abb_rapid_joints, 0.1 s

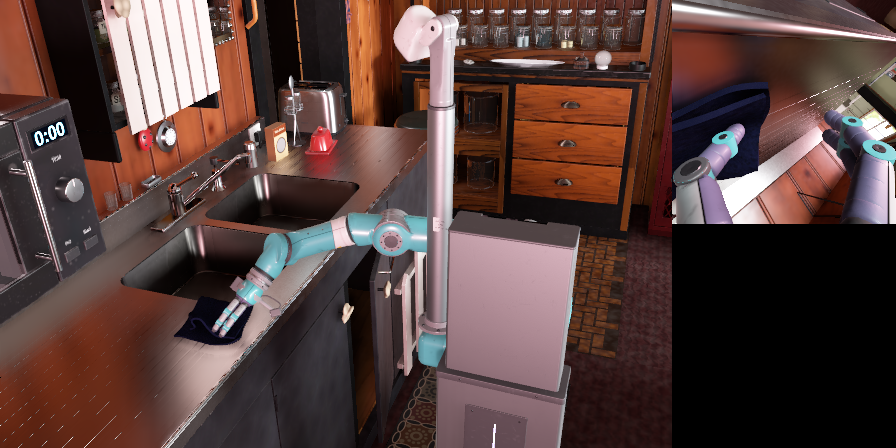R joints -105 77 31 41 52 -136, -244 606 951, -70 38 -61, -72 -41 56, 70, tips 0 -43 122, 10 41 123, -10 41 123. Torso joints 582. Camera -1278 -195 1839, 81 38 -45, 40 -91 -7
MoveAbsJ [-105.3,76.9,31.4,40.8,52.1,-135.5], vmax, fine, tool0;
g_MoveTo 69.7;
Set_thumb [0.0,-42.8,122.4];
Set_index [9.7,41.3,123.2];
Set_middle [-9.7,41.3,123.0];
Set_torso [582.2];

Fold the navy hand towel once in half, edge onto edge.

MoveAbsJ [-106.1,78.2,29.6,40.5,52.3,-134.1], vmax, fine, tool0;
g_MoveTo 72.7;
Set_thumb [0.0,-45.1,122.2];
Set_index [9.7,42.2,123.2];
Set_middle [-9.7,42.1,123.0];
